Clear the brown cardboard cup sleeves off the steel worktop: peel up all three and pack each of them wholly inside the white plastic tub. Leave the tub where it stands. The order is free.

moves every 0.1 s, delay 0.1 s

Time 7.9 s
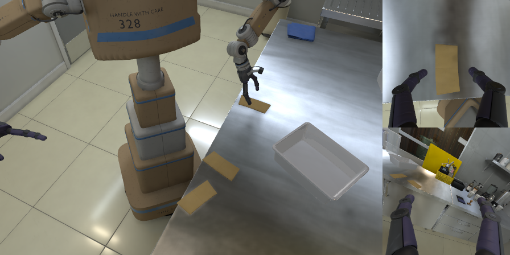C550 R371684385588507453460458419126t500426646i500574647e322645471 L572739500540589479454500411087t500555647i500451647e586646551

L502511500
L502509500
L502506500
L501504501
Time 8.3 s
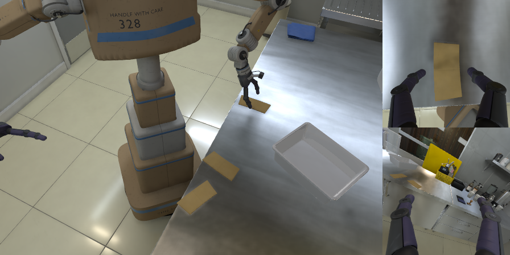C550 R371684385588507453460458419126t500426646i500574647e322645471 L573744500540589479454500411086t500552646i500449647e585649550

L500502501
hold
hold
Lt500494500i500504500
L500500501
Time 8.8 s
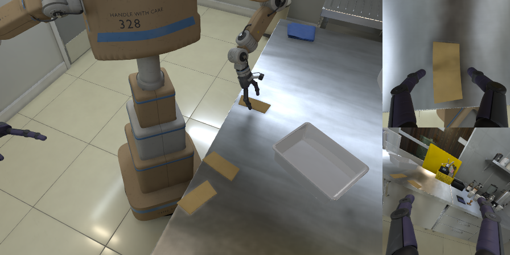C550 R371684385588507453460458419126t500426646i500574647e322645471 L573746500540589479454500411086t500552646i500449647e585650550

L500502502499500500500
L500503502i500504500
L500503501
L500503501
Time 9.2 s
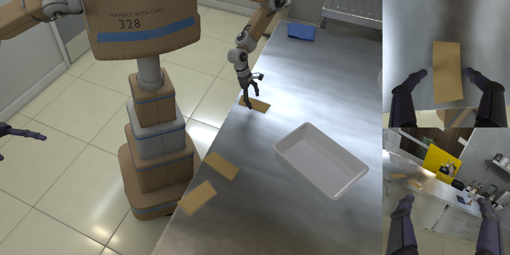C550 R371684385588507453460458419126t500426646i500574647e322645471 L573747500540589479454500411077t500546646i500453647e584651550

L500503501t500501500i500502500
L500504501t500495500i500511499
L500505501t500501500i500503500
L501505501t500492500i500512499
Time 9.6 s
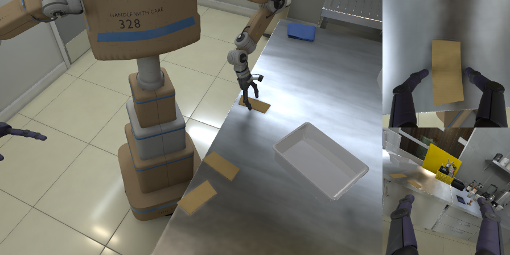C550 R371684385588507453460458419126t500426646i500574647e322645471 L573749500540589478453500411073t500546646i500457647e584652550

L500499500t500501500i500497500
Li500497501
hold
hold
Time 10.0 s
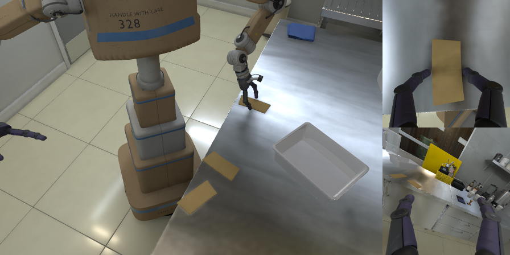C550 R371684385588507453460458419126t500426646i500574647e322645471 L573749500540589479453500412069t500543646i500458646e584652550

Li500497500
hold
Li500497500
hold
Lt500489500i500510500
Lt500488500i500512500
Lt500488500
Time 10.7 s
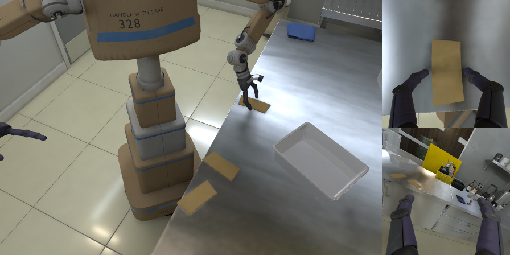C550 R371684385588507453460458419126t500426646i500574647e322645471 L573749500540589479454500411070t500543646i500456647e584652550

Lt500495500i500511500
Lt500495500i500505500
Lt500496500i500505500
Lt500497499
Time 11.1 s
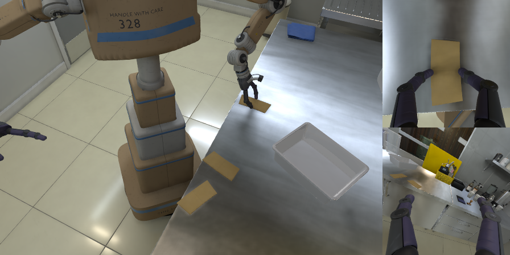C550 R371684385588507453460458419126t500426646i500574647e322645471 L573749500540589479454500411049t500532646i500467647e584652550

Lt500492498i500513497
Lt500486496i500523494
Lt500483495i500526492
L500499500
L500496500
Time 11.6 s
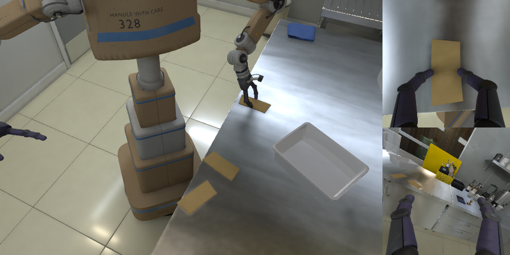C550 R371684385588507453460458419126t500426646i500574647e322645471 L573749500540589479454500411047t500531646i500467647e584652550

L500491501
L500485501
L500481501
L501478501
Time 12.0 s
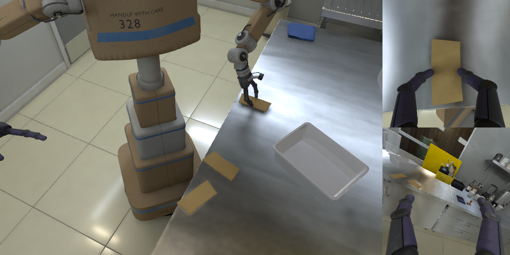C550 R371684385588507453460458419126t500426646i500574647e322645471 L573745500540589478453500411047t500531646i500467647e585650550

L501481501
L500490501
hold
L500499502
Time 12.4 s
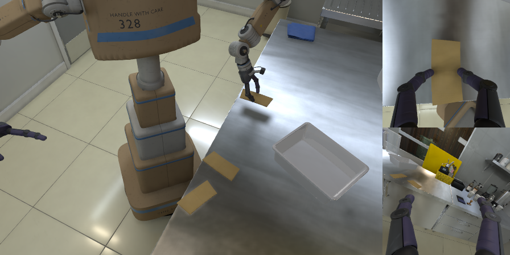C550 R371684385588507453460458419126t500426646i500574647e322645471 L573738500540589478454499411047t500531646i500467647e587644550

hold
L500496500
L500488496
L502482493500501501500e502498495
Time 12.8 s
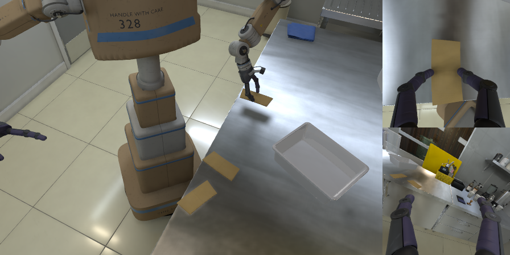C550 R371684385588507453460458419126t500426646i500574647e322645471 L573738500540589478454499411047t500531646i500467647e587644550

L504481492e501506490
L508482493501501500500e499513484
L509483492e499515478
L509484491e502509473
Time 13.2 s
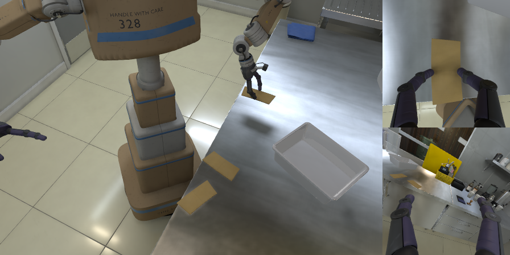C550 R371684385588507453460458419126t500426646i500574647e322645471 L574730495539589477452498412047t500530646i500467647e588645547

L508485490501500499500e508496468
L508486490501501499500e511483467
L508486490e512477470
L508486491e508477476
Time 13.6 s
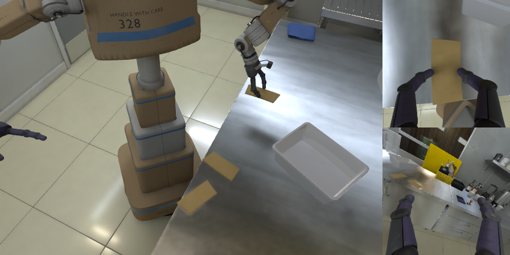C550 R371684385588507453460458419126t500426646i500574647e322645471 L576723491539589476451499413047t500530646i500467647e590643535

L507485491e507479481
L508482488500501500500e504477484
L511474479500503499500e506472484
L515465471500503499500e505467485
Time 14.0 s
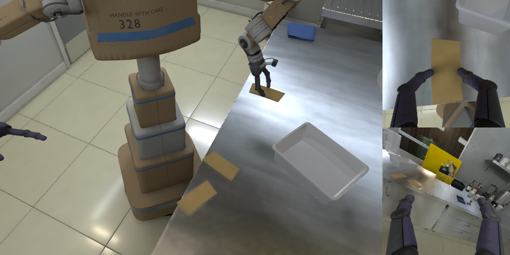C550 R371684385588507453460458419126t500426646i500574647e322645471 L579717486539589476450499413047t500530646i500467647e593633527

L517461467500503500500e503467490
L518460466500504500500e501469493
L518460466500504499500e499475493
L517460466499504499500e498475490
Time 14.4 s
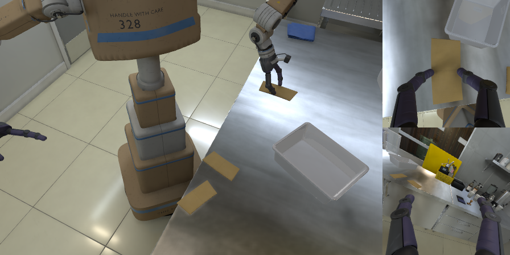C550 R371684385588507453460458419126t500426646i500574647e322645471 L586702472538589474445500416047t500530646i500467647e595620523

L517461466499503499500e497472489
L518461465499504499500e495470488
L518461465500504499500e493467487
L518461466500503499500e492471485
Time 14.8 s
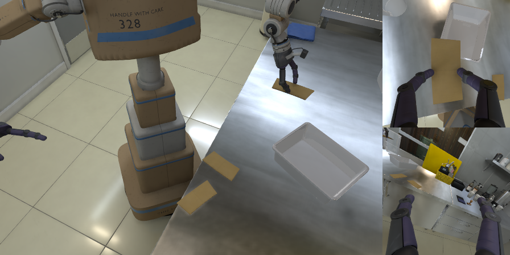C550 R371684385588507453460458419126t500426646i500574647e322645471 L593685457538588472441500419047t500530646i500467647e593608519

L517462466499503499500e490474484
L518462465499503500500e488475482
L518462466499503499500e487478480
L517463467499503499500
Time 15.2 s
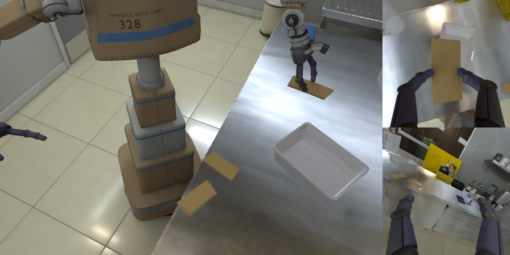C550 R371684385588507453460458419126t500426646i500574647e322645471 L601669441537588470437500422047t500530646i500467647e589596512

L516467470
L513474476499502499500
L510481483
L507487490
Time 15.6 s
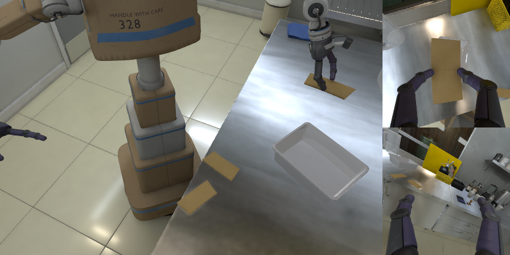C550 R371684385588507453460458419126t500426646i500574647e322645471 L607656428536588468434500425047t500530646i500467647e583590503

L503493496
L501497500
hold
hold
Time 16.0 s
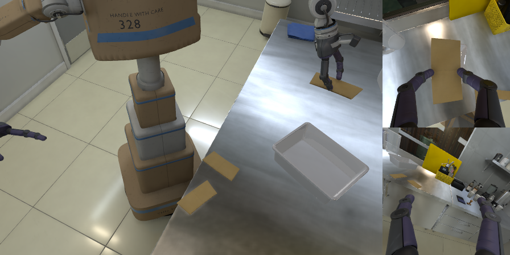C550 R371684385588507453460458419126t500426646i500574647e322645471 L609652425536587468434500425047t500530646i500467647e581588500

hold
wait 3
L500500503
R501501502 L500503502
R501506502e501510500 L501506502500500501500e500511497
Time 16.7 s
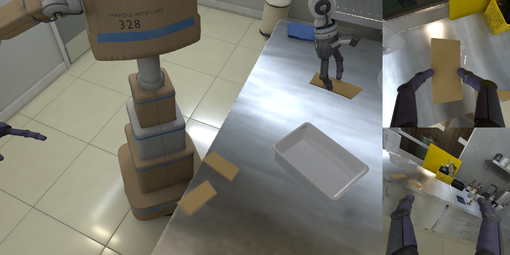C550 R371685385588507453460458419126t500426646i500574647e322645471 L609653425537587468434500425047t500530646i500467647e581589500

R500511501e501517501 L501511502e500518497
R500515501e501522500 L500516502e501522497
R500519501e502524499 L500520501e501525497
R500523502e503527498 L500525501e502528497
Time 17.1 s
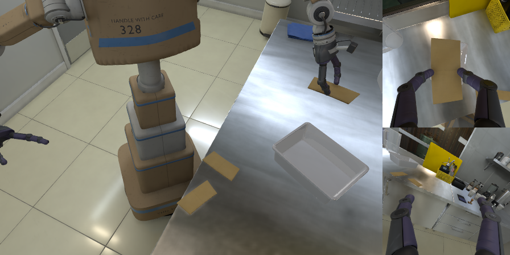C550 R371691385588507453460458419126t500426646i500574647e323651472 L609659425536588468434500425047t500531646i500467647e582595500

R500524502e503526498 L500525501e502527497
R501521501e502523498 L500522502e501525497
R501520501e501522498 L501521502e501525498
R500520502e501523499 L500520502e501524497
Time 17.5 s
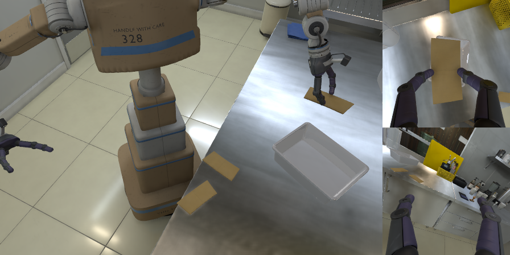C550 R371701385588507453460458419126t500426646i500574647e324662471 L609670425536588468434500425047t500531646i500467647e583606500

R500518502e501522499 L500519502e500522497
R500518501e501521499 L500519501e500523497
R501519501e501522499 L501519501e500523497
R501519501e501522499 L501520502e500523497
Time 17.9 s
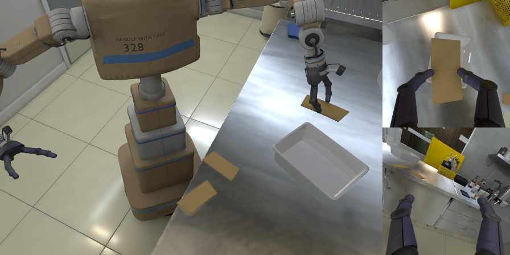C550 R371711385588507453460458419126t500426646i500574647e324671471 L609679425536588468434500425047t500531646i500467647e584617500

R500520501e501523498 L500521502500500500500e501524497
R500519502e501523499 L500520502e500524497
R500519502e501523499 L500520501e500524497
R500520501e501523498 L500520501e501524497
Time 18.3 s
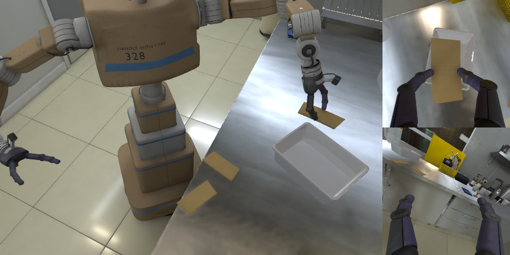C550 R371719385588507453460458419126t500426646i500574647e324681471 L609688425536588468434500425047t500531646i500467647e584627499

R500521501e501523498 L500521502e501525497
R501519501e501522499 L500520501e500523497
R501519502e501523499 L500521501e500523497
R500520501e502524498 L500521502e501523498
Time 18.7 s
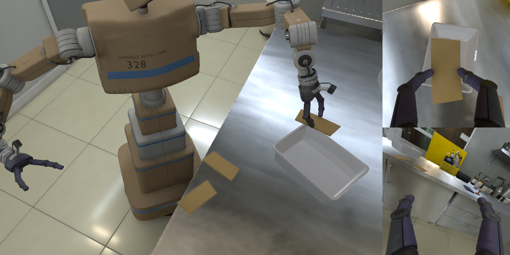C550 R371729385588507453460458419126t500426646i500574647e325691471 L609697425536588468434500425047t500531646i500467647e585637499

R500519501e501523498 L500520502e500521498
R500520501e501523498 L501520501e500521498
R500519501e501523499 L500519501e500521498
R500517501e501524499 L500518502e500520498
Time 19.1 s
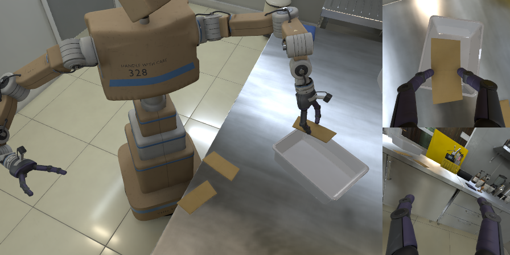C550 R371738385588507453460458419126t500426646i500574647e325701471 L609706425536588468434500425047t500531646i500467647e585646499

R501515502e501523500 L500515502e499519498
R501509501e501517500 L500510501e499513498
R500504501e501510498 L500505501e499507498
Re502504498
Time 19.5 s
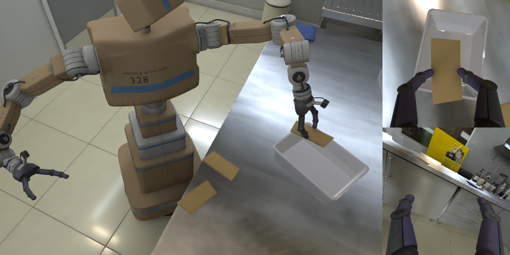C550 R371744385588507453460458419126t500426646i500574647e325710472 L609712425536588468434500425047t500531646i500467647e586654499

hold
hold
hold
hold
L506504495
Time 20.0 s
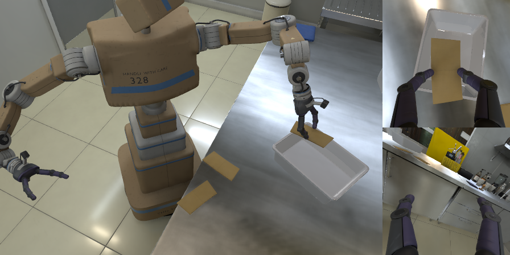C550 R371744385588507453460458419126t500426646i500574647e326711471 L609712425536588468434500425047t500531646i500467647e586654499

L511510489
L514521485
L514532485
L511541488
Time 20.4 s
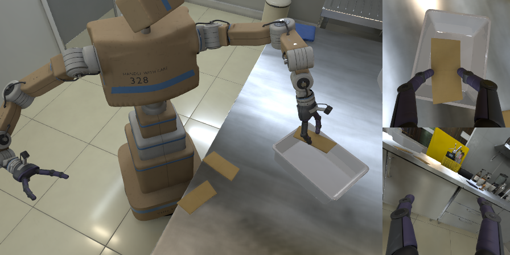C550 R371744385588507453460458419126t500426646i500574647e326711471 L613717420536588468434500425047t500531646i500467647e584657495

R501498502 L508546491
L505542496
L503538499
L502531500499500499500e500512497
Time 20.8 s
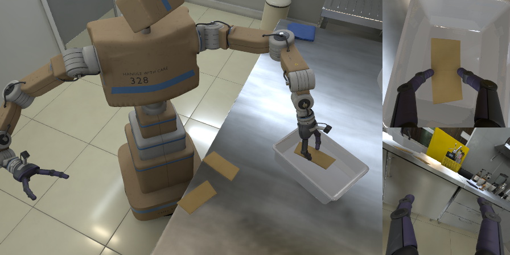C550 R371744385588507453460458419126t500426646i500574647e326711471 L616736416536588469434500425047t500531646i500467647e584666490

L501523501e500509497
L500515501
L500508501t500484495i500525493
Lt500489497i500519495
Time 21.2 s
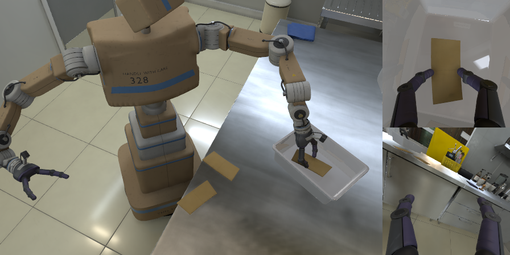C550 R371744385588507453460458419126t500426646i500574647e326711471 L617746415537587468434500425047t500531646i500467647e585670489

L500500502t500498499i500507498
Lt500504500i500499500
Lt500505500i500497500
Lt500505500
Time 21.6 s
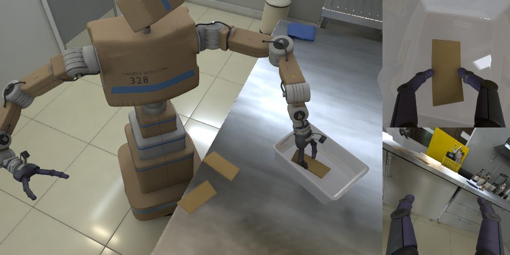C550 R371744385588507453460458419126t500426646i500574647e326711471 L617748415537587468434500425048t500532646i500468646e585671490

L500499501t500503500
hold
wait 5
L500498500
hold
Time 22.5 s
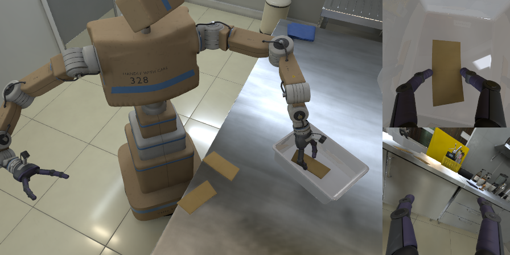C550 R371744385588507453460458419126t500426646i500574647e326711471 L617748415537587468434500425055t500536646i500465646e585671490

L500499501
hold
L500497502500501500500t500506500i500494500
L500489502500502500500t500508500i500491500
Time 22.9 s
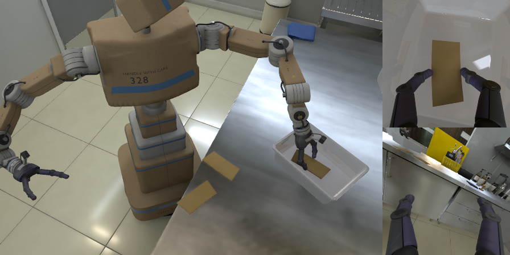C550 R371744385588507453460458419126t500426646i500574647e326711471 L617747415537587468434500425056t500537646i500465646e585671489

L500479501500504500500
L498466501499508500500
L494456500499511500500
L484453496500514501500
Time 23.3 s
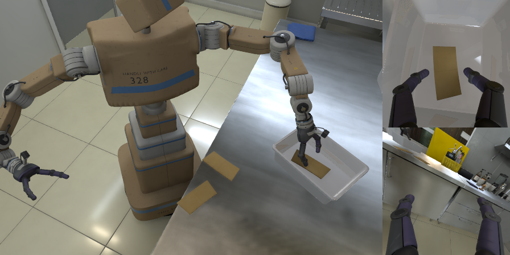C550 R371744385588507453460458419126t500426646i500574647e326711471 L616737415534587464427500431071t500544646i500456646e586667492

L471456491500517501500
L458469487499520500500
L451483485499521500500
L447492484499523500500
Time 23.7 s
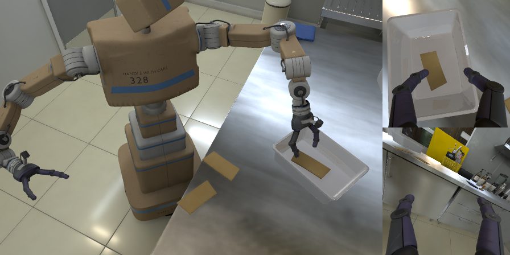C550 R371744385588507453460458419126t500426646i500574647e326711471 L602721410523587456412499453072t500544646i500456646e585659495

L446498483499524501500
L446503484500524501500
L445505483499525501500
L447507483499526501500
